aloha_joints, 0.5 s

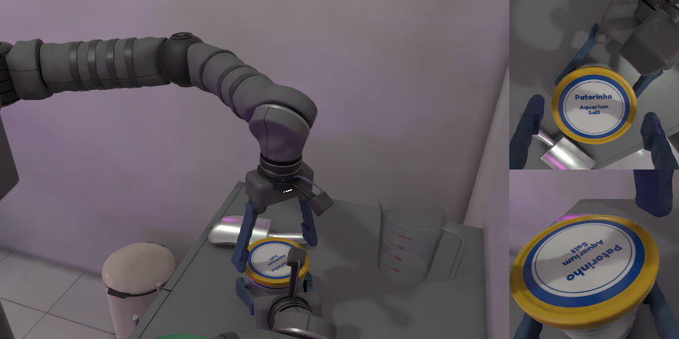R joints 69 15 -79 50 -68 81 -113, 607 71 913, -24 86 -46, 96 27 0, 106. L joints 93 16 -90 72 -126 116 -37, 608 66 1003, -3 3 -100, -81 -59 0, 124. Camera 668 -581 1570, -13 84 -53, 99 15 0
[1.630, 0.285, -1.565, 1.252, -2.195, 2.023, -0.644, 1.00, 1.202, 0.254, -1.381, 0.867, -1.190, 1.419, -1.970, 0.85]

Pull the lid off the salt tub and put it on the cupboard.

[1.594, 0.287, -1.569, 1.258, -2.204, 1.987, -0.623, 1.00, 1.203, 0.254, -1.382, 0.867, -1.191, 1.420, -1.969, 0.79]
